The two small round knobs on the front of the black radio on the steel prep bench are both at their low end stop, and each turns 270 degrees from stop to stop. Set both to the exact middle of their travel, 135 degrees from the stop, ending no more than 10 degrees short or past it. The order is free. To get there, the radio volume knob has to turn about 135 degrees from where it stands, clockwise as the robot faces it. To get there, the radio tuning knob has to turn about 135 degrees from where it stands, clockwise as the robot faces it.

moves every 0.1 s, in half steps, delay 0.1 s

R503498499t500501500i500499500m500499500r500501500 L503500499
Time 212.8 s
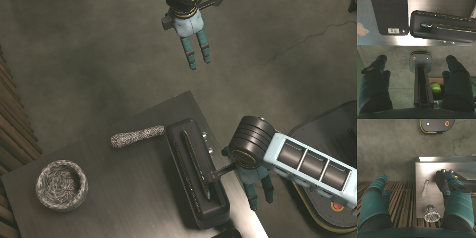C568 R480790414500600500544500410112t519434631i519566631m481566631r481434631e520747478 L512790331500600500456500590112t519566631i519434631m481434631r481566631e584745304

R504502502494502499500t500512500i500488500m500488500r500512500
R507510504482504495500
R510520508468508492500t500511500i500489500m500489500r500511500 L504498500
R512530511455510487500t500511499i500490499m500490499r500510499
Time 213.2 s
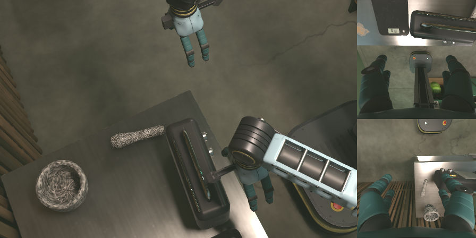C568 R480790414501600497543497410097t519444632i519557632m481557632r481443632e520748479 L512790331500600500456500590112t519566631i519434631m481434631r481566631e583745304

R513534514447514484500t500511500i500489500m500489500r500511500
R513536514441516483500t500511500i500489500m500489500r500511500
R514536512441516483500t500512500i500489500m500489500r500511500
R513536509441516483500t500512500i500489500m500489500r500511500
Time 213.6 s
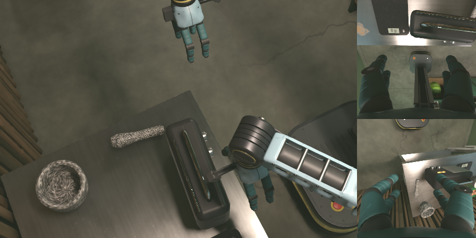C568 R482796415508594466534466413069t519458631i519544631m481544631r481456631e525756491 L512790331500600500456500590112t519566631i519434631m481434631r481566631e584745304

R515538510442518482500t500512500i500489500m500489500r500511500
R516540509442518482500t500505500i500489500m500489500r500511500
R518540508440520481500t500504500i500495500m500495500r500505500
R519540506443520480500t500501500
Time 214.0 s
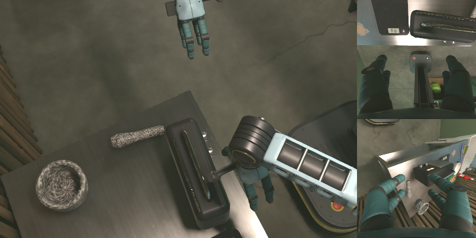C568 R484802416512577437522436426045t519470631i519532632m481532632r481469632e532764502 L512790331500600500456500590112t519566631i519434631m481434631r481566631e584745304

R520542504443522480500t500508498i500491498m500491498r500509498
R520542502444522478500t500502499i500497499m500497499r500503499
R521542500444524478500t500506499i500489498m500489498r500511498
R521542495445526479500t500497501i500502501m500502501r500498501
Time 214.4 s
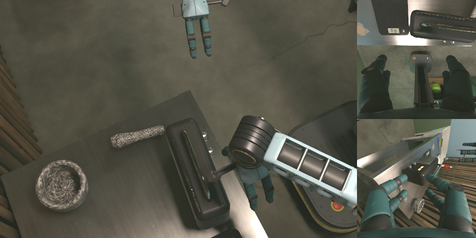C568 R487809416511552415505414449035t519475630i519526630m481526630r481474630e540769509 L512790331500600500456500590112t519566631i519434631m481434631r481566631e584745304

R523542492448530478500r500497501
R522542489451534477500
R522542485453536477500
R522544480456540476500i500501500m500501500
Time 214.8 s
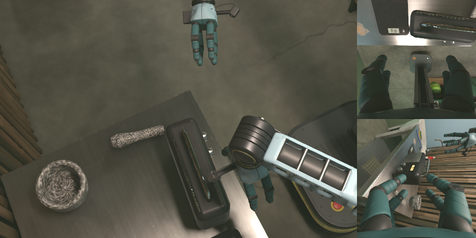C568 R490815414501524403488404476039t519472631i519528631m481528631r481473631e545772512 L512790331500600500456500590112t519566631i519434631m481434631r481566631e584745304

R523546474460542473500
R527546467464544471500
R529542459466544470500
R531540451470546467500
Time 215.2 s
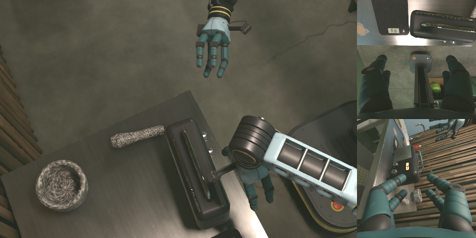C568 R493821410480503402471404503040t519472631i519528631m481528631r481472631e544774511 L512790331500600500456500590112t519566631i519434631m481434631r481566631e583745304

R532538442473548467500e452530462
R532538433477550467500e442540448
R532538426482552467500e435550432
R530542421486554467500
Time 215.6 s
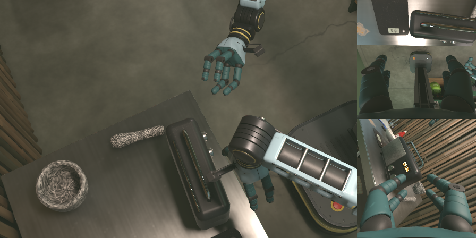C568 R497827401455493411458413527040t519472631i519528631m481528631r481472631e537778506 L512790331500600500456500590112t519566631i519434631m481434631r481566631e583745304

R530542416490554469500
R532542413491556470500
R534540409495558472500
R537536408496560475500e472606348
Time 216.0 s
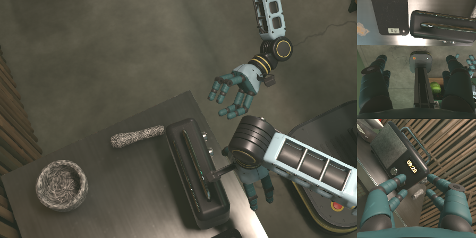C568 R500834388430498428455423546040t519472631i519528631m481528631r481472631e527790491 L512790331500600500456500590112t519566631i519434631m481434631r481566631e583745304

R537530413498558478500e489600346
R536524422499552481500e507588355
R530516437502544485500e517570382
R524512452502534488500e524554411
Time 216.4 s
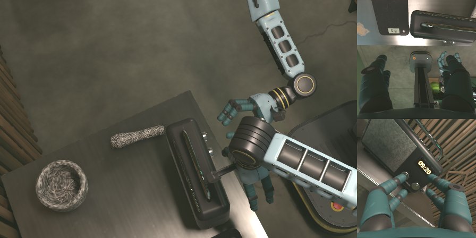C568 R505840375412507453462429559040t519472631i519528631m481528631r481472631e524806468 L512790331500600500456500590112t519566631i519434631m481434631r481566631e583745304

R516506468503524490500e525540443
R511504481e522530469
Re516520488
hold
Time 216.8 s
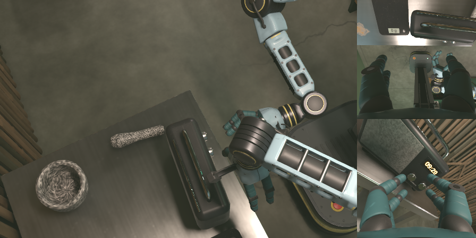C568 R507842370407512465467430563040t519472631i519528631m481528631r481472631e528813456 L512790331500600500456500590112t519566631i519434631m481434631r481566631e584745304

R500498500500502500500
R502498501
hold
hold
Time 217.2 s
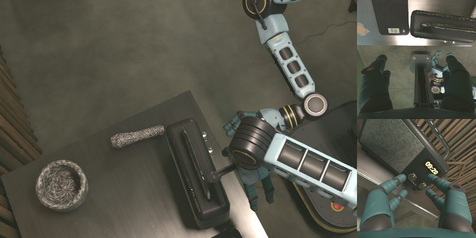C568 R507842370407512466467430563040t519472631i519528631m481528631r481472631e529815456 L512790331500600500456500590112t519566631i519434631m481434631r481566631e583746304

hold
hold
R502498501
hold
R504498502
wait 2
R502498501
hold
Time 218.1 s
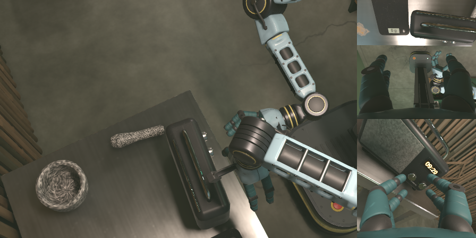C568 R507841370407512466467430563040t519472631i519528631m481528631r481472631e529815456 L512790331500600500456500590112t519566631i519434631m481434631r481566631e583746304

R496502498502500501500t500507500i500492500m500492500r500508500
R482514490511498504500t500512500i500487500m500487500r500512500
R468524483521498507500t500509500i500491500m500491500r500509500
R459528480528496511500t500506498i500490497m500490497r500510497
R459524480533496511500t500503500i500496500m500496500r500504500
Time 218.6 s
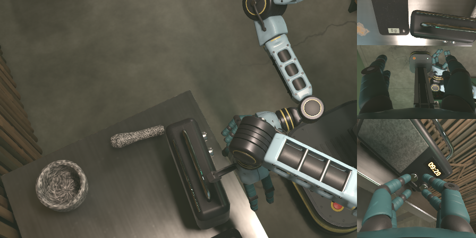C568 R504844368407512466469425558020t519482631i519518631m481518631r481482631e529815455 L512790331500600500456500590112t519566631i519434631m481434631r481566631e583745304

R461516483533496511500t500508498i500488496m500488496r500512496
R465510485533496511500t500500501i500501501m500501501r500499501e486482481
R472504489533496511500t500507498i500489496m500489496r500511496
R475502491531496510500t500502501i500499502m500499502r500501502
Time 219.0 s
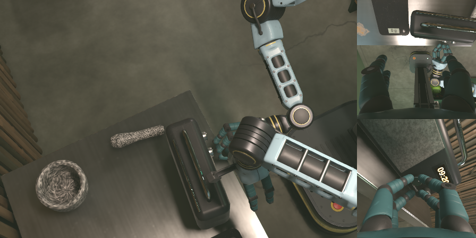C568 R497847365407512466473413542008t519487630i519511630m481511630r481488630e528813452 L512790331500600500456500590112t519566631i519434631m481434631r481566631e584745304

R481500494521496507500t500503501
R486498497511498504500t500502501i500500502m500500502r500500502
R492498498t500504501i500497501m500497501r500503501
Rt500505500i500496500m500501500r500504500
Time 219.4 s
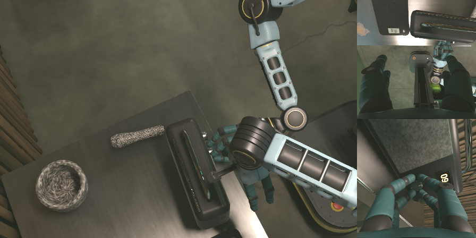C568 R494847364407512466477408532002t519491631i519509631m481509631r481491631e526811450 L512790331500600500456500590112t519566631i519434631m481434631r481566631e584745304

Rt500503500i500498500m500499500r500501500
Rt500509496i500487494m500486494r500513494
Rt500516491i500476486m500475486r500524486
Rt500517490i500473483m500473484r500527484
Rt500513493i500478488m500479488r500521488
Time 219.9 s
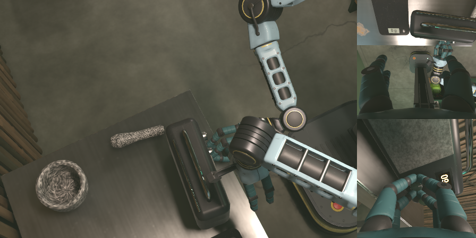C568 R494847364407512466477408531000t519495631i519506631m481505630r481494631e526811450 L512790331500600500456500590112t519566631i519434631m481434631r481566631e584745304

R502500501496500498500
R502500501477502492500
R502500501452506483500
R502498501421510473500e517520511
R502498501397514464500t499514492i500477486m500478487r500522487
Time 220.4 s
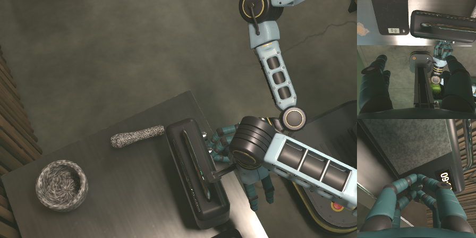C568 R494847364407513466473413541000t519495630i519506631m481505630r481494630e527812451 L512790331500600500456500590112t519566631i519434631m481434631r481566631e584745304

R503498499383516459500t499516491i500474484m500475485r500525485e526528514
R503500499376516455500t500518490i500472481m500473482r500528482
R503498499376516455500t500518489i500471480m500472481r500529481e529530514
R502498501376516457500
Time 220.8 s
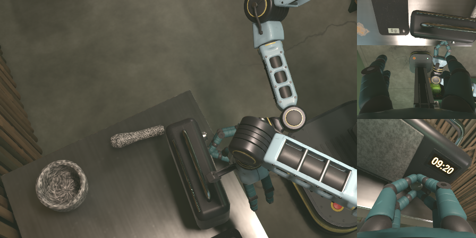C568 R494847364407513466464458584000t519495630i519505631m481505630r481495630e531817453 L512790331500600500456500590112t519566631i519434631m481434631r481566631e584745304

R502498501376516457500e531528510
R502498501374518456500
R502498501375516454500e532526508
R502498501378516456500
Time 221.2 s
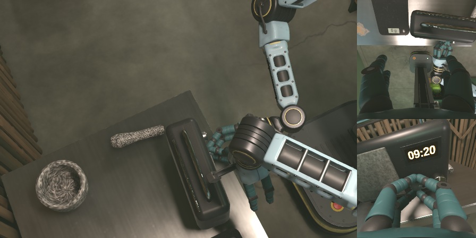C568 R494847364407512466471531591000t519496630i519505631m481505630r481495630e536821456 L512790331500600500456500590112t519566631i519434631m481434631r481566631e584745304

R502498501393514462500e527520506
R502498501412512470500
R502498501439508478500
R502498501460506485500
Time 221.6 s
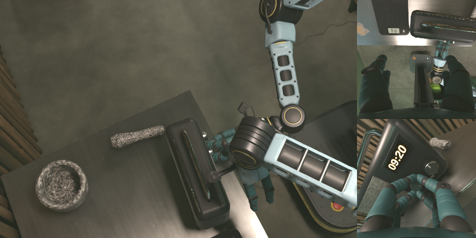C568 R494847363407512466491583555000t519496630i519505631m481505630r481495630e541825457 L512790331500600500456500590112t519566631i519434631m481434631r481566631e584745304

hold
Rt500512494i500479488m500479488r500520488
hold
hold
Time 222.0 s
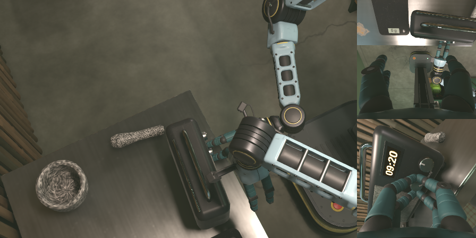C568 R494847364407513466498592540000t519496630i519505631m481505630r481495630e543826458 L512790331500600500456500590112t519566631i519434631m481434631r481566631e584745304

R513498505i500479488m500480489r500520489
R523498508502500501500t499506496i500488493m500488493r500512493
R532498513517498507500t499494500i500502499m500503499r500497499e498498508
R534498517540494515500t500488501i500512500m500512500r500488500
R530496521571490528500t500489501i500512501m500512501r500488501
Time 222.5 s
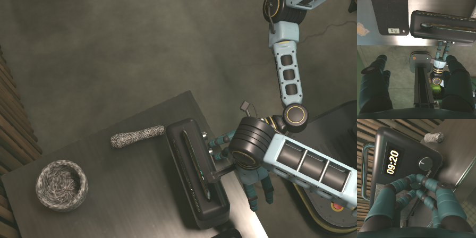C568 R496847364407513466497591542000t519493630i519506630m481506630r481494630e543827458 L512790331500600500456500590112t519566631i519434631m481434631r481566631e583745304

R527496526599488536500i500510501e476482514
R519494531617486544500e469476515
R511492534625484546500e464470516
R502494533628484545500e464466516
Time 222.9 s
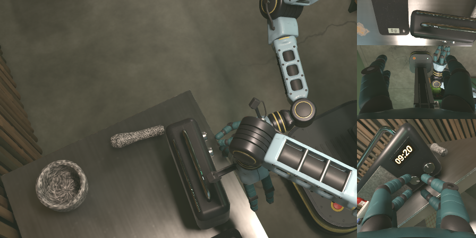C568 R501846368407512466480560577018t519483631i519517631m481517631r481483631e540824461 L512790331500600500456500590112t519566631i519434631m481434631r481566631e583746304

R496496532630484546500e462464515
R490498531630484546500e462462511
R485498528629482548500e461462508
R480498523629484548500e463462505
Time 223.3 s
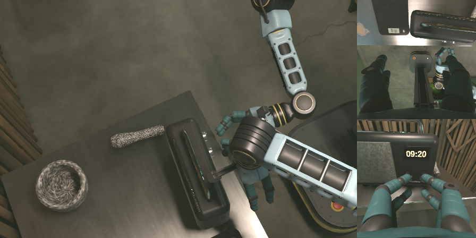C568 R500846373407512466465487593019t519482631i519518631m481517631r481482631e534819463 L512790331500600500456500590112t519566631i519434631m481434631r481566631e583745304

R479500518625484546500e464462499
R480500512612486541500e470466493
R484500505592488532500e475472491
R490500501562492520500
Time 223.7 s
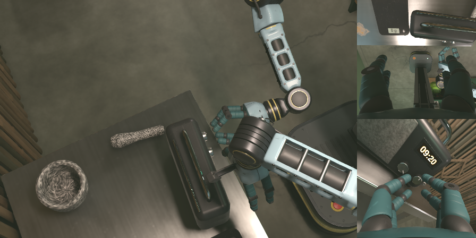C568 R497846377407512466470423557019t519482631i519518631m481517631r481482631e528813464 L512790331500600500456500590112t519566631i519434631m481434631r481566631e584745304

R496500500537496511500
hold
hold
hold
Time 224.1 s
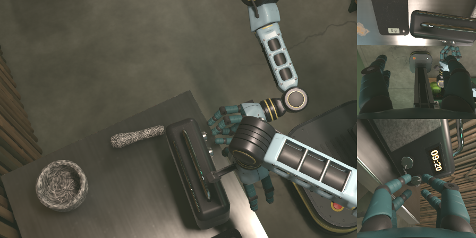C568 R495846377407513466476408532019t519482631i519518631m481517631r481482631e526810463 L512790331500600500456500590112t519566631i519434631m481434631r481566631e584745304

hold
R492502498i500499500m500499500r500501500
R482504495499498502500t500505498i500491497m500491497r500509497
R475506491499496502500t500503500i500497500m500498500r500503500
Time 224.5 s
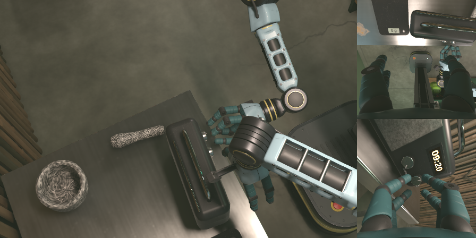C568 R495846376407513466476408531019t519482631i519517631m481517631r481482631e526810463 L512790331500600500456500590112t519566631i519434631m481434631r481566631e584745304

R475504491t500506498i500491497m500491497r500509497
R479502493t500502501i500498501m500498501r500502501
R485500494t500503501i500498501m500498501r500503501
Ri500499502m500499502r500501502
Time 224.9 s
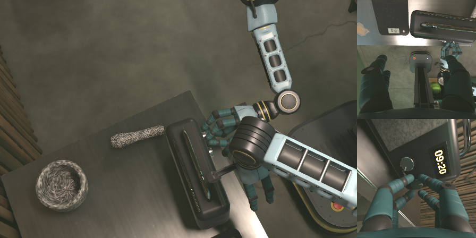C568 R491847375407512465477408531007t519488630i519511630m481510630r481489630e526810462 L512790331500600500456500590112t519566631i519434631m481434631r481566631e584745304

R496498498t500504501i500497501m500497501r500503501
Rt500505500i500496500m500496500r500505500
Rt500505500i500495500m500497500r500505500
Rt500503499i500495498m500495498r500505498
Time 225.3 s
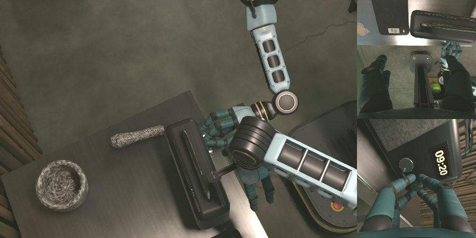C568 R490847375407512465476408531001t519491631i519509631m481509631r481491631e526810462 L512790331500600500456500590112t519566631i519434631m481434631r481566631e584745304

Rt500511494i500483491m500482491r500517491
Rt500519490i500472483m500472483r500528483
R502500501496500498500t500520488i500470480m500470480r500530480
R504500502480502491500i500471481m500471481
R504500502455506482500t500518489e506508506
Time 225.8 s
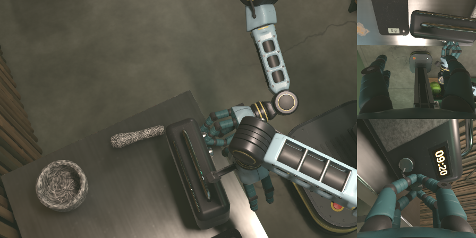C568 R489847375407512465476408531000t519495630i519505630m481505630r481495630e526810462 L512790331500600500456500590112t519566631i519434631m481434631r481566631e584745304

R504500502425510470500
R502498501400512461500
R502498501384514457500e525526514
R502498501379516454500
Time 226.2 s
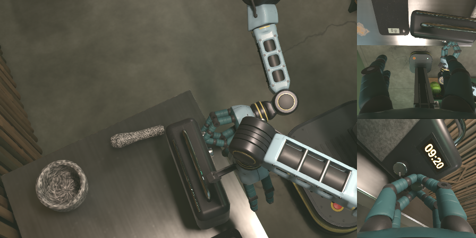C568 R490847375407513464467428561000t519496629i519505630m481505630r481495630e528812464 L512790331500600500456500590112t519566631i519434631m481434631r481566631e584746304

R502500501376518452500
R502500501376518452500e528526511
R502500501376518452500
R502500501376516455500
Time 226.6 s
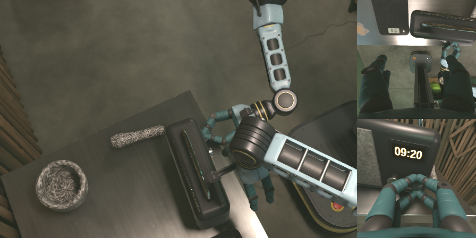C568 R490847375407513464463493593000t519496629i519505630m481505630r481495630e532816466 L512790331500600500456500590112t519566631i519434631m481434631r481566631e583745304

R502500501377516453500e530524507
R502500501379516454500
R502498501391514458500t499518490
R502498501409512466500e521516503
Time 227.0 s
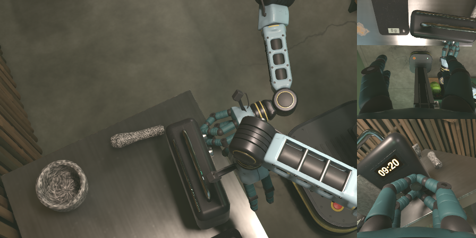C568 R490847375407512464479562576000t519496629i519505630m481505630r481495630e537820468 L512790331500600500456500590112t519566631i519434631m481434631r481566631e583745304

R502498501436510476500
R502498501459506484500
hold
hold
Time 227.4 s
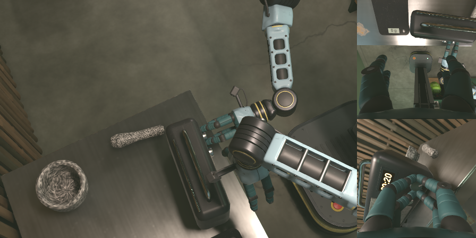C568 R490847375407512464495590543000t519496630i519505630m481505630r481495630e540823469 L512790331500600500456500590112t519566631i519434631m481434631r481566631e583745304

hold
hold
R513498505t500517490i500472481m500472481r500528481
R526498510t500508495i500483489m500483489r500517489
R545492513t500491500i500505498m500505498r500495498
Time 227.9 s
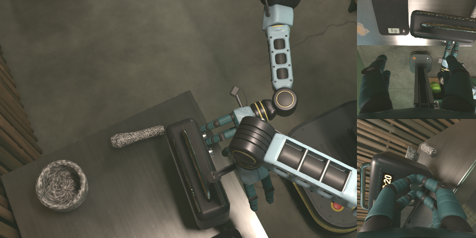C568 R490847375408512464497592540000t519496630i519505630m481505630r481495630e541823469 L512790331500600500456500590112t519566631i519434631m481434631r481566631e583745304

R560484515t500478502i500521501m500521501r500479501
R577470506t500479502i500523502m500522502r500478502e513510505
R591458496i500518502m500518502r500482502e517514494
R599446482r500491500e520520477
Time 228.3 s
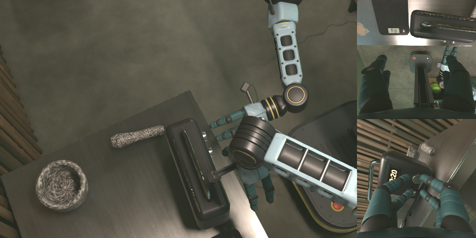C568 R498845377408513464497591540025t519478631i519519631m481519631r481481631e543824471 L512790331500600500456500590112t519566631i519434631m481434631r481566631e583745304

R598440472e523524462
R587442466e522524455
R576446466e520522452
R558456470
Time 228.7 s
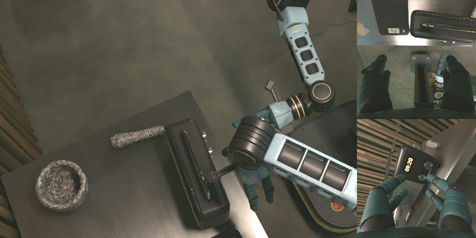C568 R512838374408513464497591540039t519472631i519527631m481528631r481472631e546827467 L512790331500600500456500590112t519566631i519434631m481434631r481566631e583745304

R542466478
R527478485
R516488493
R509494496
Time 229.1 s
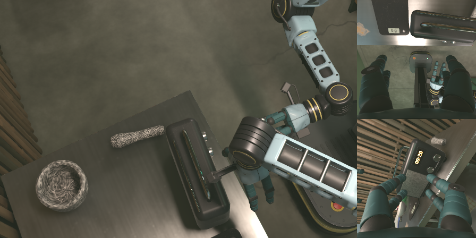C568 R521830369407513464497591540039t519472631i519528631m481528631r481472631e549830461 L512790331500600500456500590112t519566631i519434631m481434631r481566631e583745304

hold
hold
hold
hold
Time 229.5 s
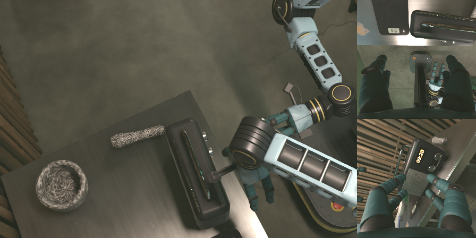C568 R522830368407513464497591540039t519472631i519528631m481528631r481472631e549830460 L512790331500600500456500590112t519566631i519434631m481434631r481566631e583745304

hold
hold
hold
hold
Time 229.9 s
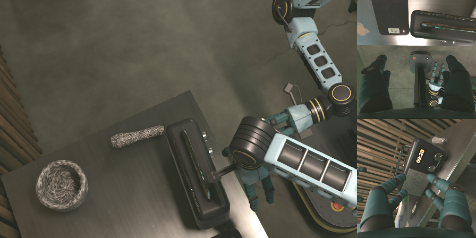C568 R522830368407512464497591540039t519472631i519528631m481528631r481472631e549830460 L512790331500600500456500590112t519566631i519434631m481434631r481566631e583745304

hold
hold
hold
hold
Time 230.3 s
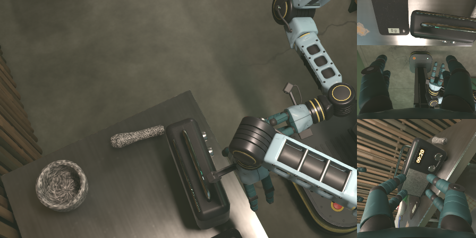C568 R522830368407512464497591540039t519472631i519528631m481528631r481472631e549830460 L512790331500600500456500590112t519566631i519434631m481434631r481566631e583745304

done
